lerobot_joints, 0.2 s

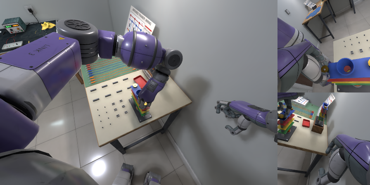R joints 26 93 -39 133 67 -32 28, 327 -247 202, -7 16 -98, 91 42 0, 30, tips 16 16 107, 16 78 108, 6 44 74, -10 40 66. L joints 93 16 -103 87 110 -100 -134, 346 58 167, -1 1 -100, 91 -42 -1, 17, tips 15 -30 124, 24 -61 125, 6 -63 125, -10 -43 55. Torso joints 522. Base. Camera 94 20 605, 56 16 -82, 27 -96 0
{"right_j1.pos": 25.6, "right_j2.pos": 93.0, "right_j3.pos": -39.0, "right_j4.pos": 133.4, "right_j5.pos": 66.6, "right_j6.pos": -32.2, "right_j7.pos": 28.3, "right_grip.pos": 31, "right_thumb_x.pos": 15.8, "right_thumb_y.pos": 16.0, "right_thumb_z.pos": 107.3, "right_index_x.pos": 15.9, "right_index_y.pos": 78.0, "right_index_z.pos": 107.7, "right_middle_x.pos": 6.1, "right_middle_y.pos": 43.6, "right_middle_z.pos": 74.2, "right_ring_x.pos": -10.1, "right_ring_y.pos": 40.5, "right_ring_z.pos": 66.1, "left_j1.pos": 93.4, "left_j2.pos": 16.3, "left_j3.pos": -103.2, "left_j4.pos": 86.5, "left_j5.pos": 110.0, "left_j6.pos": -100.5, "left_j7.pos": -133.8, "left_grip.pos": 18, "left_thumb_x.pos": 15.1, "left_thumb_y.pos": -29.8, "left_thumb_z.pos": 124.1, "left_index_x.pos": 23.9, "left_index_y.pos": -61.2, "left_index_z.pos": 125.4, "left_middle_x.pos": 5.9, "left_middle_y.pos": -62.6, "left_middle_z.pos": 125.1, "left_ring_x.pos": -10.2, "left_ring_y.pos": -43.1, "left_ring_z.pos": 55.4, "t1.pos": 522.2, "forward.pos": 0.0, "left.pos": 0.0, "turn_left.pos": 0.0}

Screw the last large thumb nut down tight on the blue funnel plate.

{"right_j1.pos": 25.6, "right_j2.pos": 93.0, "right_j3.pos": -39.0, "right_j4.pos": 133.4, "right_j5.pos": 66.5, "right_j6.pos": -32.2, "right_j7.pos": 28.3, "right_grip.pos": 31, "right_thumb_x.pos": 15.2, "right_thumb_y.pos": 15.8, "right_thumb_z.pos": 106.9, "right_index_x.pos": 15.7, "right_index_y.pos": 78.1, "right_index_z.pos": 107.7, "right_middle_x.pos": 6.1, "right_middle_y.pos": 43.7, "right_middle_z.pos": 74.2, "right_ring_x.pos": -10.1, "right_ring_y.pos": 40.5, "right_ring_z.pos": 66.2, "left_j1.pos": 92.7, "left_j2.pos": 19.1, "left_j3.pos": -101.4, "left_j4.pos": 87.3, "left_j5.pos": 111.9, "left_j6.pos": -97.3, "left_j7.pos": -126.5, "left_grip.pos": 16, "left_thumb_x.pos": 15.1, "left_thumb_y.pos": -28.8, "left_thumb_z.pos": 124.1, "left_index_x.pos": 23.9, "left_index_y.pos": -62.2, "left_index_z.pos": 125.4, "left_middle_x.pos": 5.9, "left_middle_y.pos": -63.6, "left_middle_z.pos": 125.1, "left_ring_x.pos": -10.2, "left_ring_y.pos": -42.6, "left_ring_z.pos": 55.8, "t1.pos": 522.4, "forward.pos": 0.0, "left.pos": 0.0, "turn_left.pos": 0.0}
